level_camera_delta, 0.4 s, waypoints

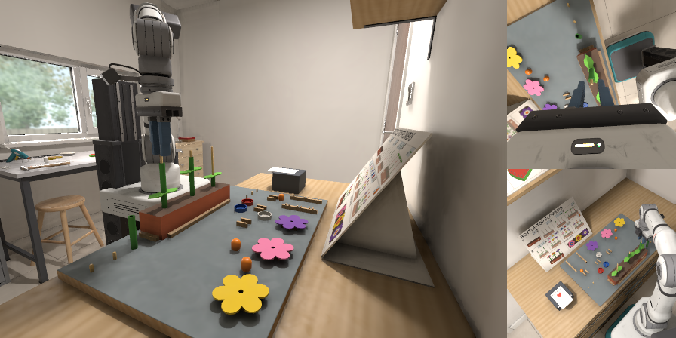R -206 71 517, 0 100 0, -77 0 64, 24. Camera 281, 0 21 98, 100 -2 0

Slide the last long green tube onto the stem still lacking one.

R484514460500500500500
